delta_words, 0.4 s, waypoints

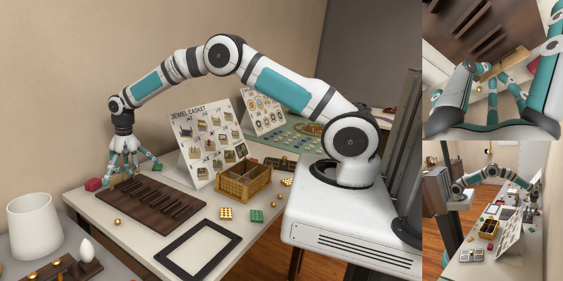R -288 461 871, 0 100 0, -82 0 57, 20, tips 0 -18 147, 113 -37 129, 11 15 147, -11 15 147, -112 -36 129. Base. Camera 518, 2 35 94, 100 -5 0

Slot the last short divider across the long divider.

R near 1 tipaway 0 close 12t500506500i500499500m496495500r503495500l500500500 B500500500
